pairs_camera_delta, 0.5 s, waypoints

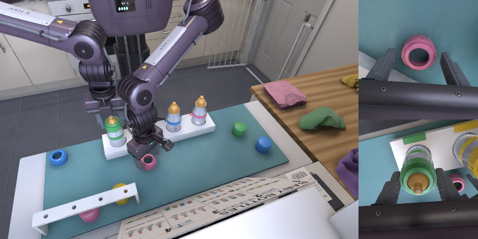R -217 11 700, -3 68 73, 98 -14 17, 53. L -105 132 727, -3 68 73, -64 55 -54, 70. Base. Camera 670, 3 -68 -73

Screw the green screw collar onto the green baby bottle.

R: position x=-1 y=+2 z=+2 rotation rx=+0.0 ry=+0.0 rz=+0.1 grip=-10 | L: position x=-1 y=+11 z=+11 rotation rx=-0.1 ry=+0.0 rz=+0.0 | base forward=+0 left=+0 turn_left=+0.0
